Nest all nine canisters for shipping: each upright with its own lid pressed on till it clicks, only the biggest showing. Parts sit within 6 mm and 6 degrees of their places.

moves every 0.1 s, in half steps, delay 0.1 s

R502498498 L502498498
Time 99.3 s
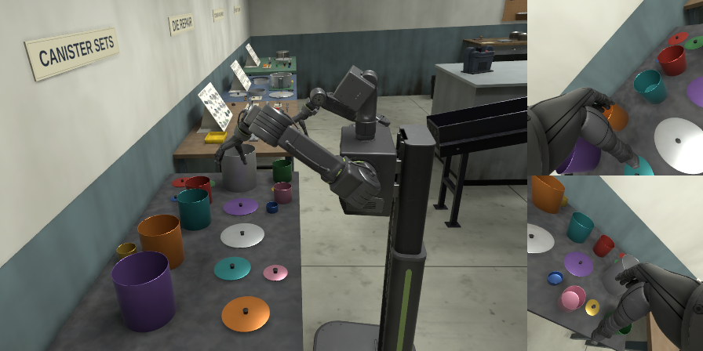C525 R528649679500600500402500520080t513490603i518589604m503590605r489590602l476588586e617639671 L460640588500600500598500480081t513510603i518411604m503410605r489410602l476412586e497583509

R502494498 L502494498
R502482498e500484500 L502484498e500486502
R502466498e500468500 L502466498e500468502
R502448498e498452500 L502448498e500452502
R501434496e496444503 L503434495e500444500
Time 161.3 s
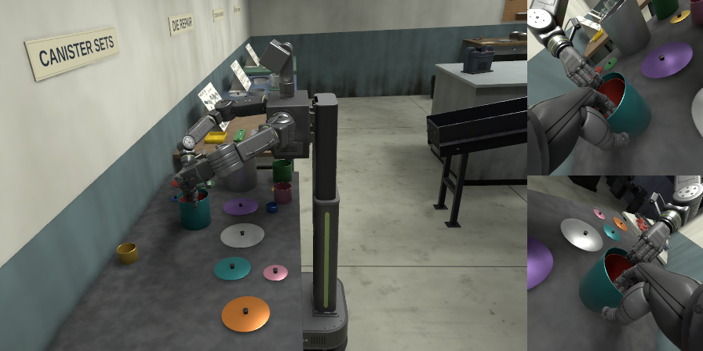C525 R408696652500600500518500402032t513521604i517566605m503565605r490567602l477568592e445628729 L416696610500600501517501402036t513482604i517433605m503434605r489433602l477431592e461618537

Rm500498500l500499500 Li501504500r501504500
Ri500495500r500494500l500497500 Li501506500
Rm500495499r500493499 Lt500501500i501507500m500505499r501506500l500503500
Ri500492500m500494499r500491499 Li500509500m500506499r500507500
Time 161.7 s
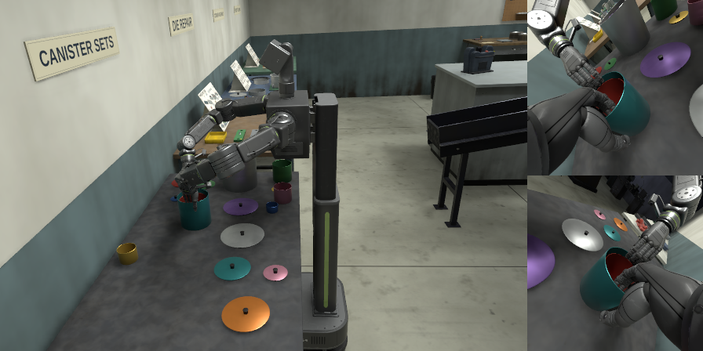C525 R408696653500600500518500402044t513513604i518571605m503570606r490572603l477568592e445628730 L416696609500600501517501401044t513486604i518429605m503431606r490430602l477430592e462618536

Ri500491500m500493499r500490499l500498500 Lr500508500l500504500
Ri500490499m500492499r500489499 Li500510499m500507498r500508500
R499498510i500490499m500491499r500488499 L503496495i500511499r500509500
R499492510i500489499r500488498 L503490495m500508498r500509499l500504501
R500476516502504500500i500489499m500491498r500487498 L504474499i500512499r500509499e498484500
R504454528i500488499m500490498r500487498l500501500 L504454512498500500500i500513498r500510498
R509430547500508500500i500487498r500486498 L502430530498504500500m500509498l499500500
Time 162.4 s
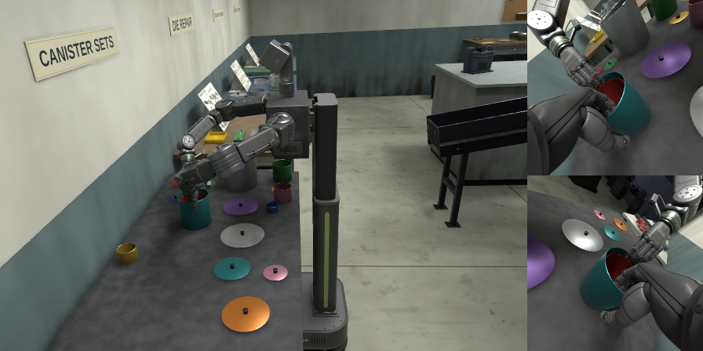C525 R408695653500600500518500402043t513513604i518569606m503569606r489570602l477566592e445627730 L416695609500600501517501401043t513487604i518430606m503432605r490431603l477434592e462618536

R515410571500512500500m501490498e529440573 L501412550498510500500i500514498r500511498l499499500
R519398586500516500500i500487498m501490497r500486497l500501500e539432585 L500400567500512498500i500514498m501510498
R520392596500518500500i500487498m501490497r500485497e549430588 L499394573500514498500i500515498r500512498l500498500
R521390598502518500500i500486498m500489497 L499390577500514500500
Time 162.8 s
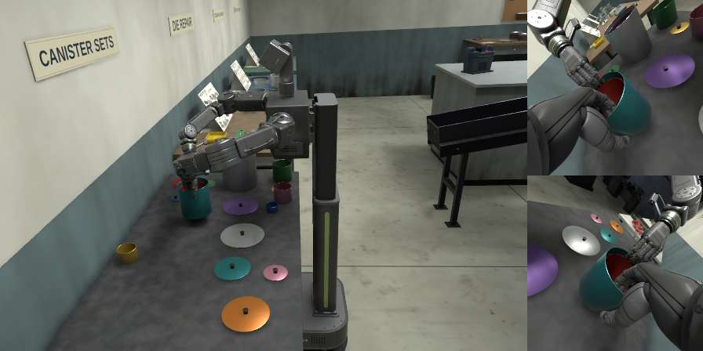C525 R410683660500600500514500401042t513513604i517568605m503567606r489569602l477567592e449619739 L415683616500600500512500401043t513487604i518431605m503432605r490431603l477434592e459612538

R521390598502518500500 L499390577500516500500i500516497m500511498
R523390598502518500500r501485497 L499390577500514500500i500517497r500513497l500499499e461452548
R523390598500518500500i500486498r501484497 L499390577500514500500e462448554
R523390598500518500500r501484496 L499390577498514500500i500518497m500512498r500513497
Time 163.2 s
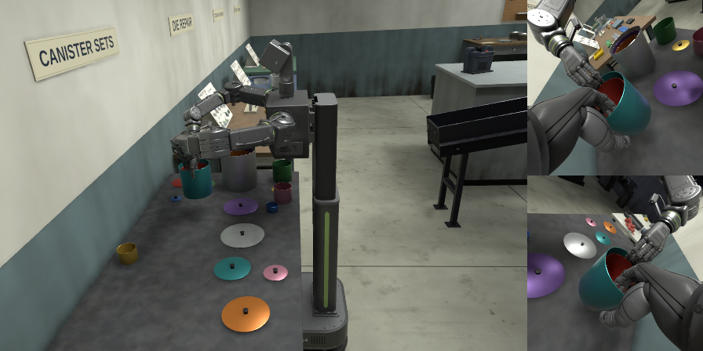C525 R413666674500600500505500400041t513513604i517568605m503567605r489568602l477568592e458609752 L415665630500600501503501400043t513487604i518431605m504433605r490432602l477432592e452605545

R522392596502518498500i500485498m501489497 L499392575498514500500r500513497
R521400588502516498500r500483496e564466547 L498400569500514500500i499518497r500514497
R517416574502514498500i500484498e554470536 L498416555500510500500i499519497m500512497l500500501
R512440555m500488497 L499440535500506500500r500514497
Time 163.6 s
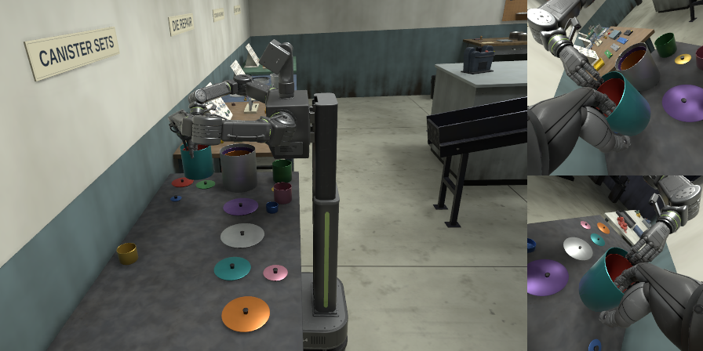C525 R417649687500600500496500400041t513513604i518567605m504567605r490568602l477568592e469603762 L414649644500600500495500400042t513487604i518432605m503433606r490432602l477432591e446597555

R509466535r501483496 Li500519497
R505484521502504500500r501483496 L500484498500500500500r500514497l500501500
Ri500484497 Li501520496
Rr500482496 Lm501512497
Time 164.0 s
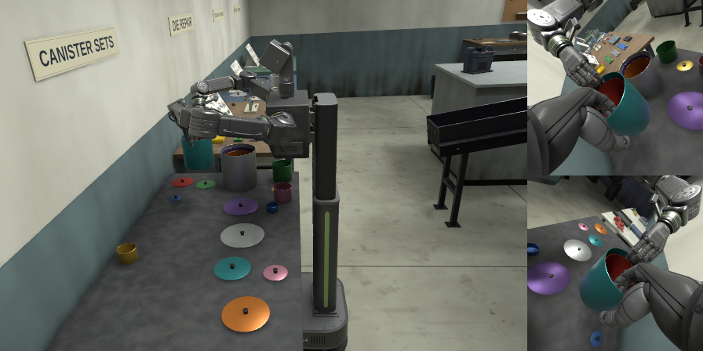C525 R418642693500600500493500400041t513513604i518567606m503566605r490567602l477568592e473601765 L414641650500600500491500400041t513487604i517433605m503434606r489433602l477432592e444594561

Ri500483497 Lr501515497
B500500499
B498500492
Rr501482496 Li499521495m500512496 B495499479
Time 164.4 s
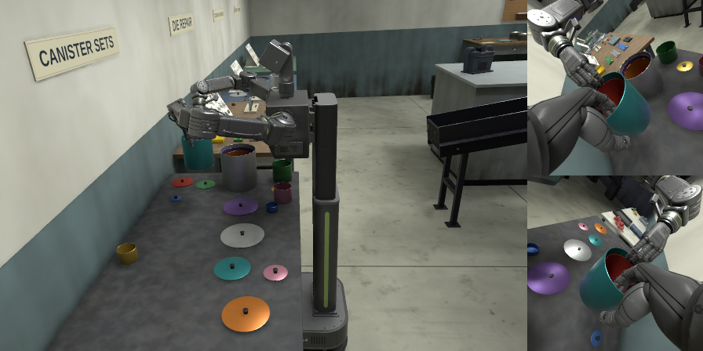C525 R418641693500600500493500400040t513513604i518567605m503566605r489567602l477568592e473601765 L414641650500600500491501400041t513487604i518433605m504434606r490433602l477432592e444594561

Ri500483496r501481495 B492499464
Rm500488497 B489499450
Ri500482496 B486498438
Li500521495 B484498429
